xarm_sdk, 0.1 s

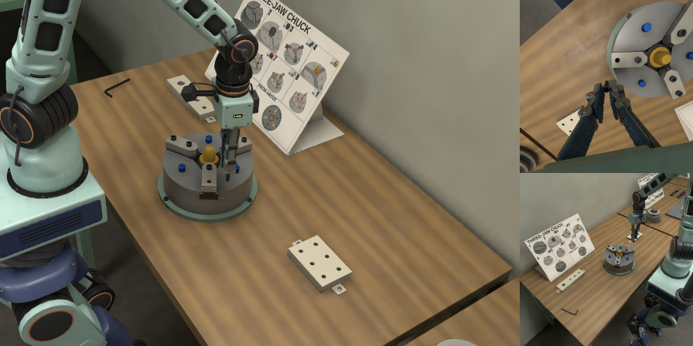R 361 -121 185, 0 -1 -100, 31 95 0, 11. Base. Camera -210 -955 1049, 47 59 -66, 82 -56 8
arm.set_servo_cartesian([361.1, -121.3, 185.2, -179.8, 0.3, 161.9])
arm.set_gripper_position(66)
base.move(0.0, 0.0, 0.0)

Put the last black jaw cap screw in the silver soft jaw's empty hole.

arm.set_servo_cartesian([349.5, -99.8, 181.2, -180.1, -0.1, 171.9])
arm.set_gripper_position(2)
